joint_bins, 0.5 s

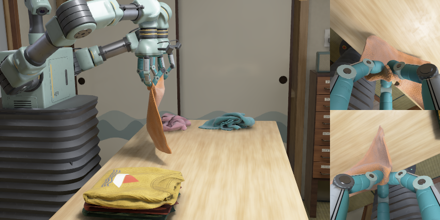R joints 122 25 -102 91 -98 112 -5, 488 -111 1111, 0 0 -100, -85 -53 0, 4, tips 0 -11 144, 6 6 143, -11 3 144. L joints 108 26 -80 94 -123 135 10, 482 111 1106, 0 0 -100, 98 -18 0, 5, tips 0 12 144, 8 -5 143, -9 -3 143. Torso joints 323. Base. Camera 803 -1415 1290, -20 96 -20, 98 19 -3

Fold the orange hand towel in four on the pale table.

147 128 131 127 137 144 100 14 128 128 128 128 128 128 128 128 128 151 129 125 124 141 140 105 12 128 128 128 128 128 128 128 128 128 128 128 128 128
